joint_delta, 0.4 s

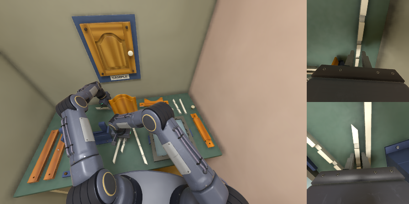R joints -49 81 6 67 -24 50 68, 367 245 19, 0 0 -100, -3 100 0, 22. L joints 29 65 8 42 -14 65 -106, 629 431 50, 11 -20 -97, 99 13 8, 23. Torso joints 576. Base. Camera 53 12 769, 67 7 -74, 11 -99 0

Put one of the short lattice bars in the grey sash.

R501505499498500497500478 B500500500
